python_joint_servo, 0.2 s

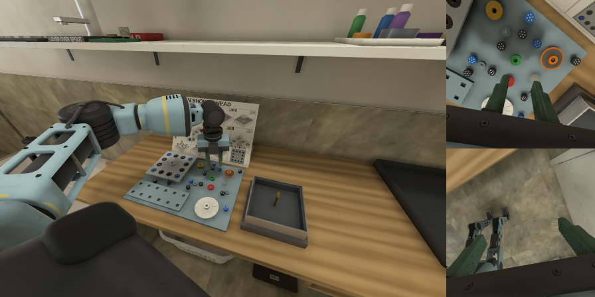R joints 29 115 17 123 -55 96 -143, 315 -386 316, 0 0 -100, 0 -100 0, 110. L joints 117 51 -99 90 93 -85 74, 540 323 111, 0 -1 -100, 58 -82 1, 34. Torso joints 449. Base. Head 32 36. Camera 163 46 519, 69 43 -59, 53 -85 0
right.servo_j([0.513, 2.004, 0.296, 2.152, -0.968, 1.672, -2.494])
right.gripper.move(0.110)
left.servo_j([2.037, 0.892, -1.726, 1.574, 1.631, -1.479, 1.291])
left.gripper.move(0.034)
torso.move(0.449)
base.move(0.000, 0.000, 0.000)
head.move(0.559, 0.627)

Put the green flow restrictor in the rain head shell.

right.servo_j([0.512, 2.005, 0.297, 2.152, -0.967, 1.671, -2.494])
left.servo_j([2.017, 0.894, -1.730, 1.567, 1.620, -1.459, 1.283])
